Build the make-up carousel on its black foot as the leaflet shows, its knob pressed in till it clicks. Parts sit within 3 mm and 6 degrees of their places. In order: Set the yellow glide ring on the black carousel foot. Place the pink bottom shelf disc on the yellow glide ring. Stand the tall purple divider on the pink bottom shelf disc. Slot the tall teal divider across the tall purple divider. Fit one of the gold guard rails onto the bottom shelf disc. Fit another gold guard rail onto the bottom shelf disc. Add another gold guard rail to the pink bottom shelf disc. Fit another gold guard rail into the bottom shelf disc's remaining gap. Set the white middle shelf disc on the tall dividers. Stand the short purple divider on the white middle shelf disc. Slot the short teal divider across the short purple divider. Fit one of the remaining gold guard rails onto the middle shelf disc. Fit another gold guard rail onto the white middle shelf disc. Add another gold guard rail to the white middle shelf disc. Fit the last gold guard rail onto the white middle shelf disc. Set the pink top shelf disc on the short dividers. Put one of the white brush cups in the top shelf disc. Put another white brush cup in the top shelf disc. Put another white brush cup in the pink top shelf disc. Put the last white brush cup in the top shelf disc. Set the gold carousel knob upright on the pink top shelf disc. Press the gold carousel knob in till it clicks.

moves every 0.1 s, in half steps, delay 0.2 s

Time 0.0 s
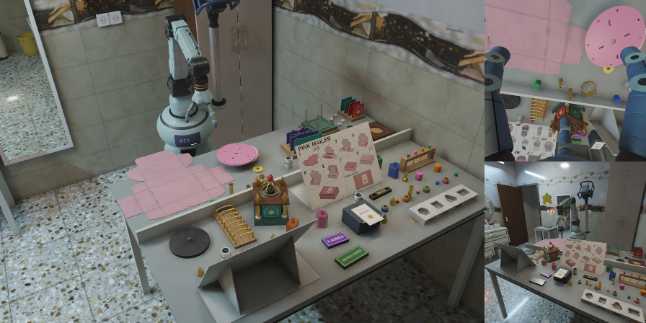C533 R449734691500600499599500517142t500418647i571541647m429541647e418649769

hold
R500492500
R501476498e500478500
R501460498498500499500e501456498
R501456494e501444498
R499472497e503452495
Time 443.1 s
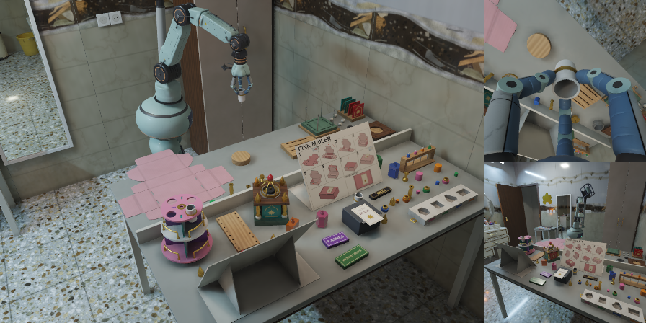C533 R492728751500600500578500562030t500478647i520512647m480511646e427644801

B439493553
B436493556
B434493558
B431493559
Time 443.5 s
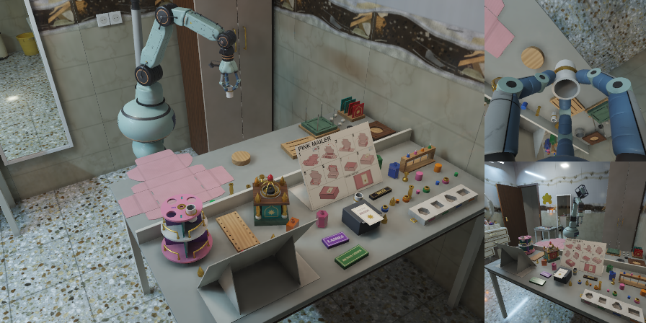C533 R476728764500600500567500574030t500478647i520512647m480511646e404644802

B431492559
B430492560
B429492562
B429492562
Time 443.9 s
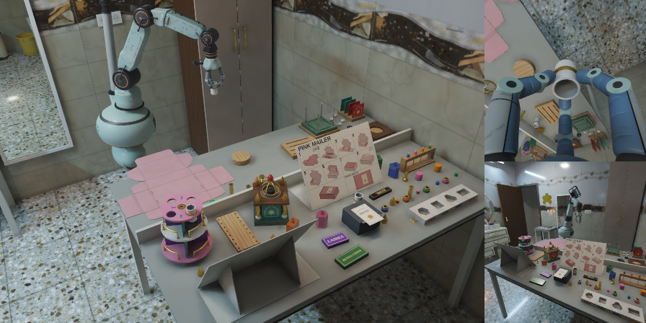C533 R455728775500600500553500585030t500478647i520512647m480511646e378644800

B427491563
B426491564
B427491564
B427491564
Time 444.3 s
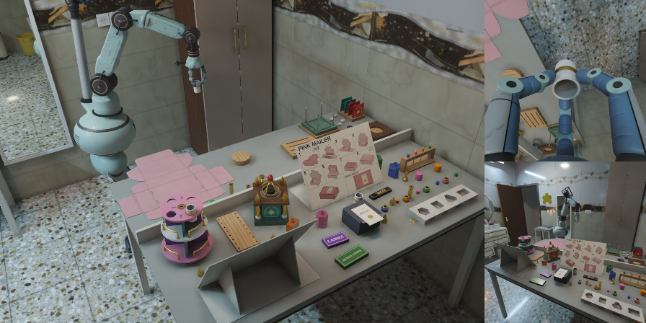C533 R431728782500600500535500594030t500478647i520512647m480511646e351644792

B426492564
B427492562
B429492561
B429492561
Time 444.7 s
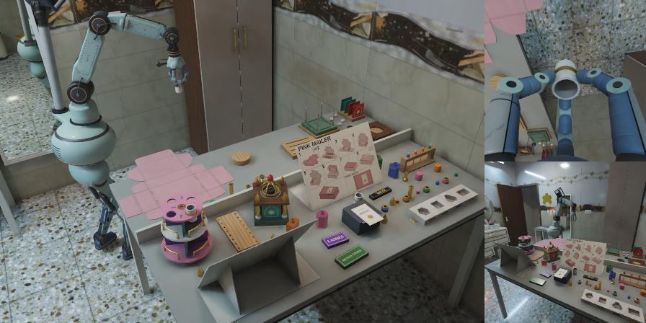C533 R405728785500600500516500599030t500478647i520512647m480511646e325644778

B429492561
B433492559
B433492559
B436493555
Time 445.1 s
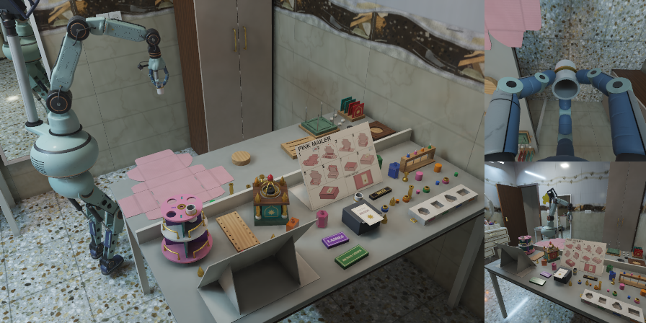C533 R381728782500600500497500600030t500478647i520512647m480511646e304644761

B437493554
B439494553
B442494550
B444494548
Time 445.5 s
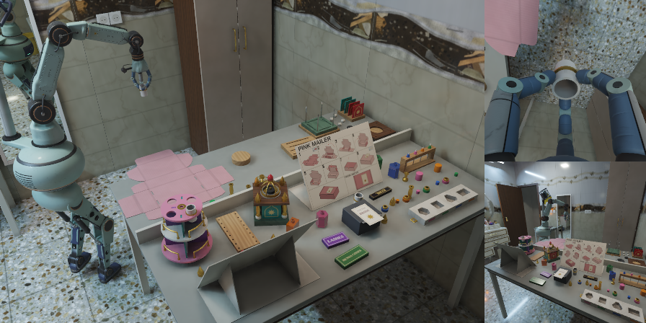C533 R360728776500600500480500598030t500478647i520512647m480511646e287644741

B447495546
B450495543
B454496540
B457496538
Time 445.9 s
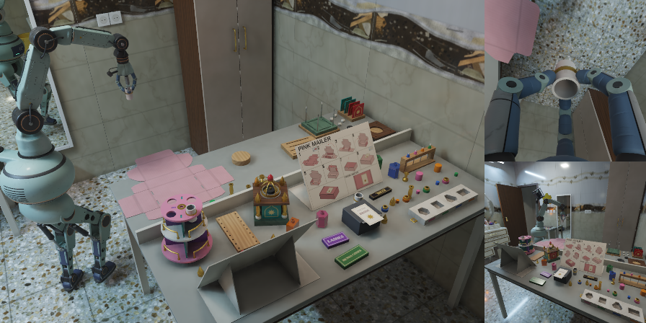C533 R344728768500600500466500594030t500478647i520512647m480511646e276644722

B461497534
B464497530
B467497528
B471497525
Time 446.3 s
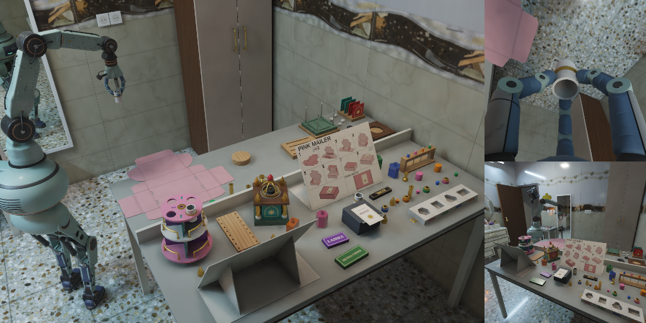C533 R331728760500600500456500590030t500478647i520512647m480511646e269644707

B476498521
B479499518
B483499515
B487499511
